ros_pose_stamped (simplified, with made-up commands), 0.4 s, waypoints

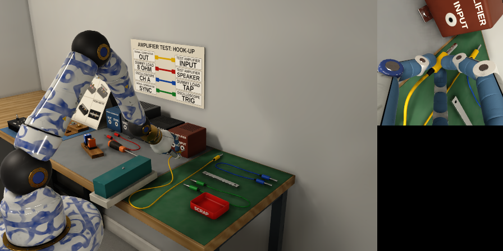R 603 233 61, 70 28 -66, 62 -69 37, 10, tips 0 -14 146, 9 5 144, -13 8 146. Base. Camera -19 -836 631, 50 79 -35, 84 -54 -1
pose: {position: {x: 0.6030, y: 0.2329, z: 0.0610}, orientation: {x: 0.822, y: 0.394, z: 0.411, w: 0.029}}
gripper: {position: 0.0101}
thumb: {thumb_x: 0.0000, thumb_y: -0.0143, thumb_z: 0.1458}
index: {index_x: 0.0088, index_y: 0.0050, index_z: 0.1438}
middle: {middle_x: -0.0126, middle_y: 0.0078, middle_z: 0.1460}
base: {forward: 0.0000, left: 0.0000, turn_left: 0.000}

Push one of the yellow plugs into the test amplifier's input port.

pose: {position: {x: 0.5919, y: 0.2687, z: 0.0529}, orientation: {x: 0.825, y: 0.387, z: 0.410, w: 0.034}}
gripper: {position: 0.0000}
thumb: {thumb_x: 0.0000, thumb_y: -0.0113, thumb_z: 0.1448}
index: {index_x: 0.0098, index_y: 0.0060, index_z: 0.1448}
middle: {middle_x: -0.0106, middle_y: 0.0038, middle_z: 0.1450}
